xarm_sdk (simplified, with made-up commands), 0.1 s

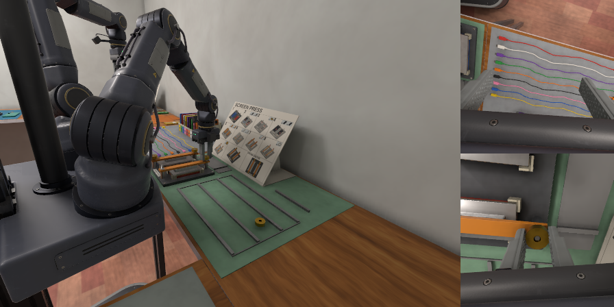R 477 60 68, 0 1 -100, 100 0 0, 27. L 321 482 364, 0 0 -100, 0 100 0, 110. Base. Camera -60 -624 408, 66 66 -35, 72 -69 4
right.set_servo_cartesian([477.3, 59.8, 67.7, -179.9, -0.4, 90.0])
right.set_gripper_position(210)
left.set_servo_cartesian([320.8, 481.9, 364.4, -179.9, -0.1, -180.0])
left.set_gripper_position(850)
base.move(0.0, 0.0, 0.0)

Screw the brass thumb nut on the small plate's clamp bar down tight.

right.set_servo_cartesian([476.7, 59.4, 68.2, -179.7, -0.1, 70.1])
right.set_gripper_position(165)
left.set_servo_cartesian([320.7, 481.6, 364.5, -180.0, -0.1, -180.0])
